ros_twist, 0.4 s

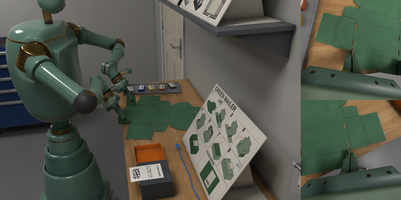R 383 -98 50, 52 -4 -85, -6 -100 1, 2. L 397 112 51, 52 -4 -85, -6 -100 1, 2. Base. Camera 641 -1318 735, -8 89 -44, 100 7 -5

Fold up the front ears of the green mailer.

right_twist: {linear: {x: -0.001, y: -0.001, z: -0.001}, angular: {x: 0.00, y: 0.00, z: 0.00}}
right_gripper: {position: 0.000}
left_twist: {linear: {x: -0.001, y: 0.000, z: -0.001}, angular: {x: 0.00, y: 0.00, z: 0.00}}
left_gripper: {position: 0.000}
cmd_vel: {linear: {x: 0.000, y: 0.000}, angular: {z: 0.000}}
